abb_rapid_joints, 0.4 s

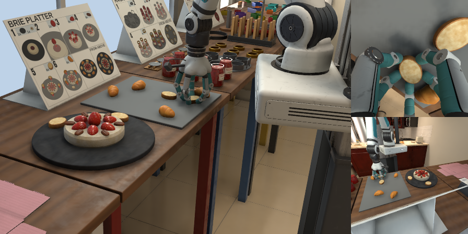R joints 41 28 130 0 22 70, 354 -251 883, 0 0 -100, -36 -93 0, 46, tips 0 -32 146, 29 -9 146, 18 24 146, -18 25 146, -22 -7 145. Torso joints 733. Camera 211 1123 1413, 13 -91 -40, -99 -16 4
MoveAbsJ [40.5,27.6,130.3,0.2,22.0,70.1], vmax, fine, tool0;
g_MoveTo 46.2;
Set_thumb [0.0,-32.2,146.0];
Set_index [28.9,-9.2,145.8];
Set_middle [17.9,24.5,145.9];
Set_ring [-18.2,24.8,145.7];
Set_little [-21.8,-7.2,145.3];
Set_torso [733.4];

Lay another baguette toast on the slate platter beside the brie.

MoveAbsJ [40.2,25.0,130.9,0.1,24.1,70.3], vmax, fine, tool0;
g_MoveTo 30.7;
Set_thumb [0.0,-30.8,145.8];
Set_index [25.2,-7.8,144.4];
Set_middle [15.9,21.8,145.0];
Set_ring [-15.5,22.1,144.6];
Set_little [-18.6,-5.9,143.5];
